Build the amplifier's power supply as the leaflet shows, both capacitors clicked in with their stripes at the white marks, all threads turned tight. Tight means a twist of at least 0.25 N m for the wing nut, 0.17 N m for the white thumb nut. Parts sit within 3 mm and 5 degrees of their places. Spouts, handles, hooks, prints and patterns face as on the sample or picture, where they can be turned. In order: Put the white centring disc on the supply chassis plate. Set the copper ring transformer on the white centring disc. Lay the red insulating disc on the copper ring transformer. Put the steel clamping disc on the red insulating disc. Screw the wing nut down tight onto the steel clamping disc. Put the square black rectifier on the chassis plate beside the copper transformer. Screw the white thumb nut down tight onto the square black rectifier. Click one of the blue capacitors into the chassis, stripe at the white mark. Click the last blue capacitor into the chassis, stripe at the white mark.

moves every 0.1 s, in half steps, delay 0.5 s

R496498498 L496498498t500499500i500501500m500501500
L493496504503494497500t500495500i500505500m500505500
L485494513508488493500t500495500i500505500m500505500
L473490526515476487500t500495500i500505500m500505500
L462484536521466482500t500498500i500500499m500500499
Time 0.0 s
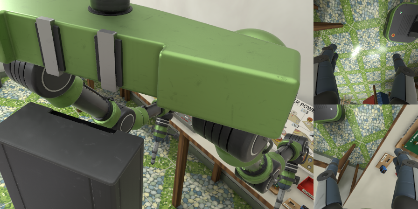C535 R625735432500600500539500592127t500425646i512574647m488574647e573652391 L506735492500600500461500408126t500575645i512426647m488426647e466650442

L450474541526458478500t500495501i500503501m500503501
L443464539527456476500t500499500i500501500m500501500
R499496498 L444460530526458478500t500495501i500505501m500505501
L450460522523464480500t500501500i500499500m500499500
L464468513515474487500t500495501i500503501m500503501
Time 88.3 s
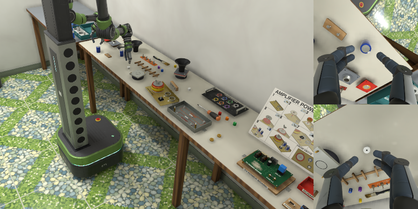C535 R448753754500600502465499594035t500473646i512526647m488525647e419670690 L377748824500600500404500528051t500535645i512466647m488466646e339670756

hold
hold
L499498496
hold
R499506498 L499506498
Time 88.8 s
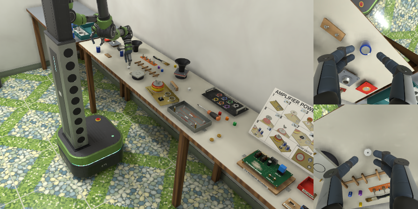C535 R448756753500600500465499594035t500473646i512526647m488525647e419670692 L376750824500600500404500528051t500535645i512466647m488466646e340670756

R500520500 L500520503
R500538503 L500538506
R501552504 L500552506
R500554503t500506500i500495500m500495500 L498556504t500495500i500505500m500505500
R500544500 L498548501
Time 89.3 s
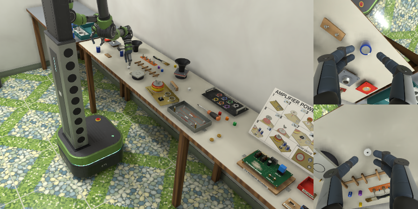C535 R448756753500600500465500594035t500473646i512526647m488525647e419670692 L376750824500600500404500528051t500535645i512466647m488466646e340670756

R499530498t500506500i500495500m500495500 L499532498t500495500i500505500m500505500
Rt500506500i500495500m500495500 Lt500495500i500505500m500505500
Rt500506500i500495500m500495500 Lt500495500i500505500m500505500
Rt500506500i500495500m500495500 L499502498501502502500t500495500i500505500m500505500
Rt500506500i500495500m500495500 L499500498t500495500i500505500m500505500
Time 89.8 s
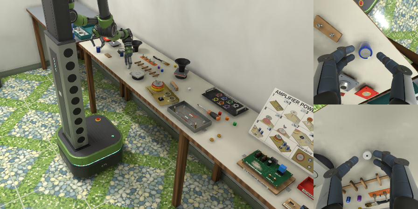C535 R449763754500600500465500594033t500475646i512525647m488525647e421669696 L377758825500600500404500528050t500534645i512467647m488467646e342670758

Rt500501500i500500499m500498500 Lt500495500i500505500m500505500
Rt500507497i500495498m500495498 L500498500500500500500t500495500i500505500m500505500
Rt500513494i500490496m500491496 Lt500497499i500502499m500502499
Rt500518492i500486495m500487495 Lt500491497i500506498m500506498
Rt500511495i500490497m500491497 Lt500485494i500511496m500511496
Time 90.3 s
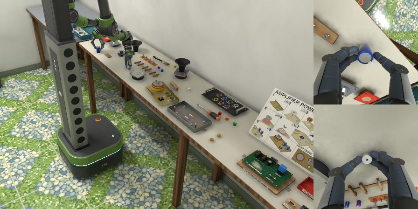C535 R449767754500600500465500594017t500484646i512518647m488517647e421669698 L376762825500600500404500528034t500526645i512475647m488475647e343670760

Lt500484494i500512496m500512496
Li500513496m500513496
hold
hold
L500498497
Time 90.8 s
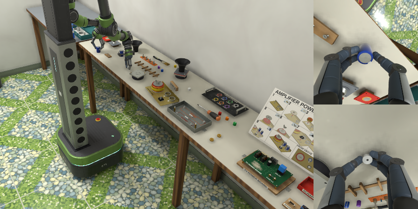C535 R449767754500600500465500594014t500486645i512517646m488516647e421669698 L376762826500600500404500529028t500522645i512477647m488478647e343671760

L502498496
hold
hold
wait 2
R499484498 L499482498
R499464498 L499462498
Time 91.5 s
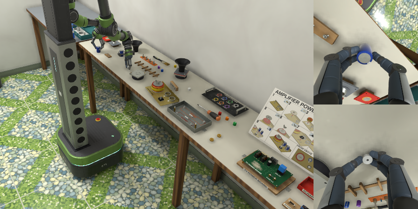C535 R449767754500600500465500594014t500486645i512517647m488516647e421669698 L377762825500600500404500529026t500521645i512478646m488478646e343671760

R500430497503500497500 L499428498
R502402493509500495500 L499402496
R510382475510498494500 L499382496
R523378453509494495500t500511495i500489496m500489495 L499378496
R542404421503490497500t500513495i500488496m500488495 L499396496
R560440392497488500500t500514494i500486495m500487495 L500420497
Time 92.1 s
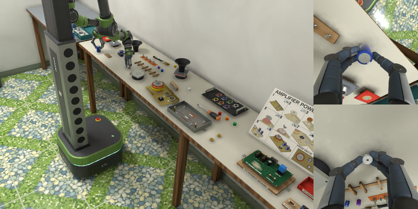C535 R449765754500600500465500594014t500486645i512517647m488516647e421669697 L377760825500600500404500529026t500521645i512478646m488478646e342670759

R573474373491486502500i500487495 L500452497
R579492365488484505500 L500476500
R579500362490482504500
R578502361493482501500
R576502359496482498500
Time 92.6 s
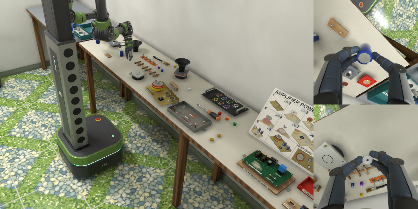C535 R452745749503600506462496592013t500486645i512517647m488516646e417671682 L377739825500600500404500529026t500521645i512478646m488478646e339670755

R578502358499482498500
R579502359499482498500
R579504359499482498500
R579504359497482497500
R579504359497482497500
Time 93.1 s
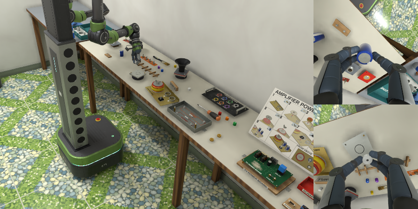C535 R467742724499600501453499588013t500486645i512516646m488516646e409670670 L377733825500600500404500529026t500521645i512478646m488478646e338670754

R579504359499482496500
R579502359499484496500
R579502359497484497500
R579504359499482498500
R579508359499482498500
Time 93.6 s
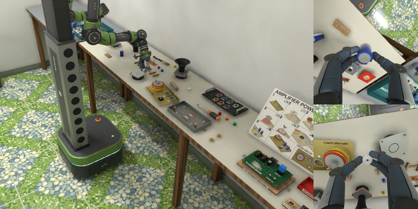C535 R483742696499600501442499582013t500486645i512516646m488516646e399669670 L377733825500600500404500529026t500521645i512478646m488478646e338670754

R577516364499482498500
R565542385497486497500
R549566413497490497500
R528572447499494498500
R513560473
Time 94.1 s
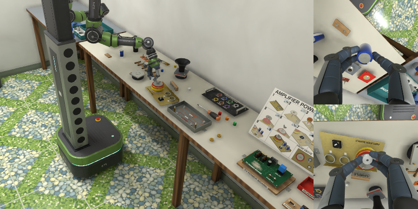C535 R499743670499600501433499574013t500486645i512516646m488516646e403670678 L377733825500600500404500529026t500521645i512478646m488478646e338670754

R504538489
R500522497
R499512498499500498500
hold
hold
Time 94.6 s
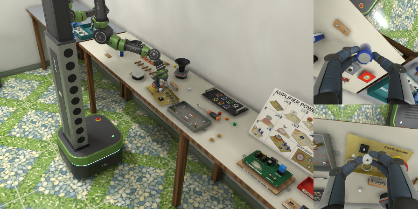C535 R511752649500600500427499568013t500486645i512516646m488516646e417671678 L377733825500600500404500529026t500521645i512478646m488478646e338670754

hold
hold
hold
hold
hold
